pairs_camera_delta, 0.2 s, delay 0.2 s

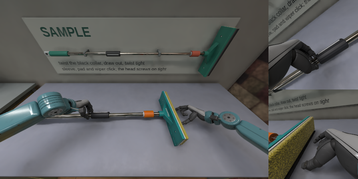R 281 169 566, -76 52 39, -5 -65 76, 54, tips 15 0 124, 15 94 125, 6 43 74. L -258 147 515, 13 80 58, 8 57 -82, 17, tips 10 -31 124, 22 -63 126, 3 -64 125. Base. Head 0 41. Camera 531, 0 -75 -66

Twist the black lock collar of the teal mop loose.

R: position x=+12 y=-28 z=-24 rotation rx=-2.1 ry=+6.3 rz=-8.6 grip=-1 thumb thumb_x=+0 thumb_y=+0 thumb_z=+0 index index_x=+0 index_y=+0 index_z=+0 middle middle_x=+0 middle_y=+0 middle_z=+0 | L: position x=-5 y=+10 z=+38 rotation rx=-0.1 ry=+4.9 rz=-1.1 grip=-14 thumb thumb_x=+3 thumb_y=-14 thumb_z=-6 index index_x=+0 index_y=+10 index_z=-4 middle middle_x=+0 middle_y=+5 middle_z=-2 | base forward=+0 left=+0 turn_left=+0.0
